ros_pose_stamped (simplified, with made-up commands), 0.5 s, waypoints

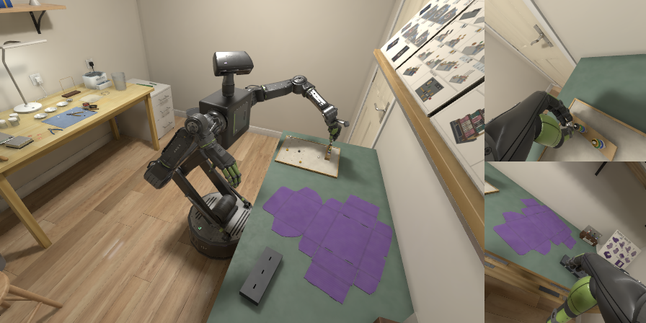R 256 -441 251, 0 0 -100, 100 0 0, 96, tips 15 -12 123, 21 106 124, 4 106 125, -13 107 122, -28 104 102. L 569 325 116, 0 1 -100, -40 -92 -1, 7, tips 15 -34 124, 23 -57 125, 6 -55 125, -10 -42 58, -21 -41 52. Base. Camera 588 -1036 835, -32 73 -60, 89 45 6
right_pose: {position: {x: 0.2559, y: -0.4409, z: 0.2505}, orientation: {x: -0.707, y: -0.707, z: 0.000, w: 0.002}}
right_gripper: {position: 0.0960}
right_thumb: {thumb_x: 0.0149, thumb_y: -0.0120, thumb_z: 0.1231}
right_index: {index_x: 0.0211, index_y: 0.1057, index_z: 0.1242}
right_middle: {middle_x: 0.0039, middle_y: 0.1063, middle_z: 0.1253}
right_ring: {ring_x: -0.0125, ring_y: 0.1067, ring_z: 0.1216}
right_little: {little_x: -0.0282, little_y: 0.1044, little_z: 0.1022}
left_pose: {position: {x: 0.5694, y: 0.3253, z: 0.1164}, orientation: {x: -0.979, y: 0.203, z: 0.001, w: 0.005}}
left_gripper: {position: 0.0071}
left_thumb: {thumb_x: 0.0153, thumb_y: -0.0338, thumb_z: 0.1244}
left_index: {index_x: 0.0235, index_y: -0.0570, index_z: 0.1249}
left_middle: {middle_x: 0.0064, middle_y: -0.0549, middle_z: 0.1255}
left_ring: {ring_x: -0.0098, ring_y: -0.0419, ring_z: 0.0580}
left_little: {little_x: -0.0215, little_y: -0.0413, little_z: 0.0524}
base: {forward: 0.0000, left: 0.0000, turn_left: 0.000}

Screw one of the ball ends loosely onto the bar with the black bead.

right_pose: {position: {x: 0.2560, y: -0.4407, z: 0.2506}, orientation: {x: -0.707, y: -0.707, z: 0.000, w: 0.001}}
left_pose: {position: {x: 0.5732, y: 0.3232, z: 0.1161}, orientation: {x: -0.970, y: 0.241, z: -0.003, w: 0.002}}
left_gripper: {position: 0.0000}
left_thumb: {thumb_x: 0.0157, thumb_y: -0.0428, thumb_z: 0.1218}
left_index: {index_x: 0.0228, index_y: -0.0540, index_z: 0.1238}
left_middle: {middle_x: 0.0062, middle_y: -0.0513, middle_z: 0.1241}
left_ring: {ring_x: -0.0099, ring_y: -0.0413, ring_z: 0.0585}
left_little: {little_x: -0.0212, little_y: -0.0413, little_z: 0.0523}
base: {forward: -0.0002, left: 0.0001, turn_left: 0.000}
